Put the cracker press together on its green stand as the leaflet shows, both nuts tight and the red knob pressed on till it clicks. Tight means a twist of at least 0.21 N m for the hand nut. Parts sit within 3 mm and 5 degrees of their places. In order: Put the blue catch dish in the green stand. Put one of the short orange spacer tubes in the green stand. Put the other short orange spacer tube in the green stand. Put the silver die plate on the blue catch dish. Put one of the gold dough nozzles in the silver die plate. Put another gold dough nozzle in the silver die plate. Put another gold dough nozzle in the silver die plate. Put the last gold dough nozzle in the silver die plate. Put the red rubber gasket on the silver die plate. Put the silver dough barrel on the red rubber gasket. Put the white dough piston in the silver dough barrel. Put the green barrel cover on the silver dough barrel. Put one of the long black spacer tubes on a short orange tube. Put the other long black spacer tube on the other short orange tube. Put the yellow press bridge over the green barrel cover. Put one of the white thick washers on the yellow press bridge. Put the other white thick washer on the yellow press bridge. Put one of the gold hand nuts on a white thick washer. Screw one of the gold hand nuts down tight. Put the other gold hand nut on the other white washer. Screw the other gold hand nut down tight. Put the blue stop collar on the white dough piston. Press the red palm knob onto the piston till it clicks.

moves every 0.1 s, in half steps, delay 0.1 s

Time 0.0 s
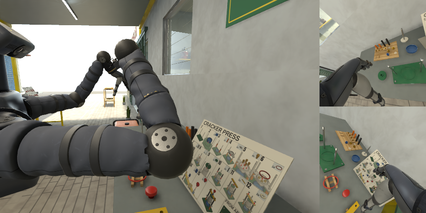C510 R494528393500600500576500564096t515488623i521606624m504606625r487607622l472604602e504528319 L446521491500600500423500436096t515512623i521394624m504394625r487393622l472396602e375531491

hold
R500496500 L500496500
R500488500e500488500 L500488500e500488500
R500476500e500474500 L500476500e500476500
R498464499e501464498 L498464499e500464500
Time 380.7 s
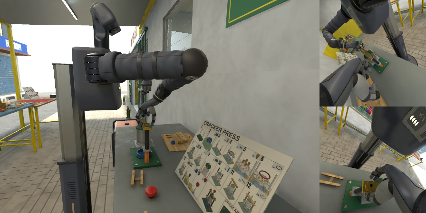C510 R482555457500600501401500517042t514518625i524575625m506576625r490539565l479538558e525487383 L469530553500600500509500600020t516478607i517428608m506457574r490460566l479461560e400493594

Rt500505500i500495500m500495500
Rt500504500i500495500m500495500
Rt500499500i500495500m500495500
Rt500499500i500495500m500495500
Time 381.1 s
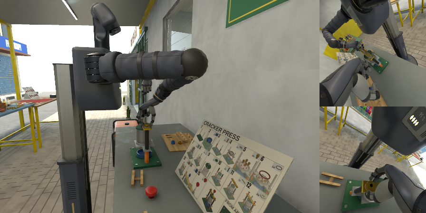C510 R482555457500600500401500517030t515524625i524569625m506569625r490541566l479539560e525487383 L469531553500600500509500600020t516478607i517428608m506457574r490460566l479461560e400493594

Ri500495500m500495500
Ri500494500m500499500
Rt501512498i499495499m500495498r500500499l500500499
R502502500t502525493i498490496m499490495r500500497l500500497
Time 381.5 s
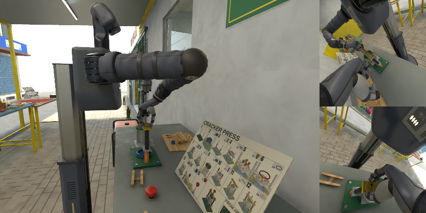C510 R482555457500600500401500517028t515522625i524564626m506565626r490541566l479539560e525487383 L469531553500600500509500600020t516478607i517428608m506457574r490460566l479461560e400493594

Rt502529490i497488495m499488494l501500497
R502502500t502524493i498489496m499489496r500500497
Rt501524493i498487496m500488496r500500497l501501498
Rt501525492i498486496m500486495l501500498
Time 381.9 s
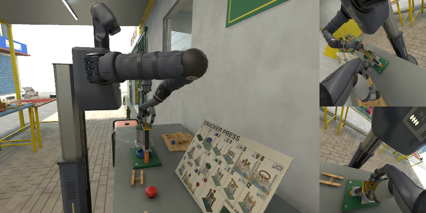C510 R482556457500600501401500517023t516526624i524564625m506565625r490541563l479539557e525487383 L469531553500600500509500600020t516478607i517428608m506457574r490460566l479461560e400493594

Rt502529490i498485495m500485494r500500497l500500498
Rt502532488i497483494m499484493r500500497l500500498
Rt502534487m499483493l500500498
R500502500500502500500t502533487r500501497l500501498
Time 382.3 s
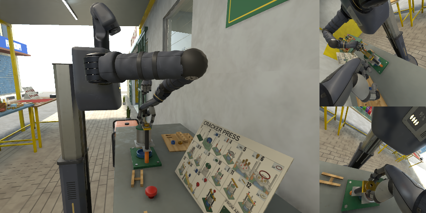C510 R482556457500600500401500517023t516526624i524564625m506564625r490540560l479540554e525487383 L469531553500600500509500600020t516478607i517428608m506457574r490460566l479461560e400493594

R500502500500516500500l500501498
R502502500498534500500
R502502500500542500500r500501498l500501499
R502502502500542498500
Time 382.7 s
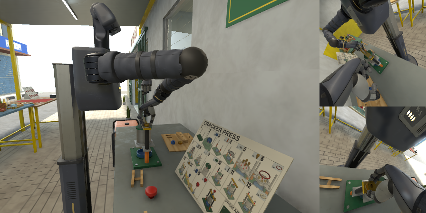C510 R482556457500600500404500529023t513526624i524563625m506565626r490541557l478541552e524486380 L469531553500600500509500600020t516478607i517428608m506457574r490460566l479461560e400493594

R502502502500544500500t508533487m500482491r500501499l500501499
R502500502500544500500
R502500502500544500500
R504500502500542500500t513532488m498481491r499501499
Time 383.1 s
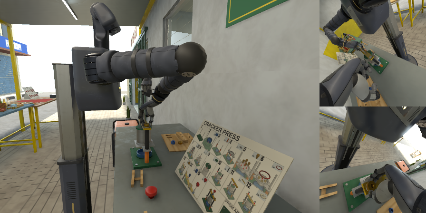C510 R482556457500600500421500561021t507527623i525562625m508565625r490542556l478542551e521484372 L469531553500600500509500600020t516478607i517428608m506457574r490460566l479461560e400493594

R504500502502528498500t516532488
hold
Rt519532487
R506500505500502500500
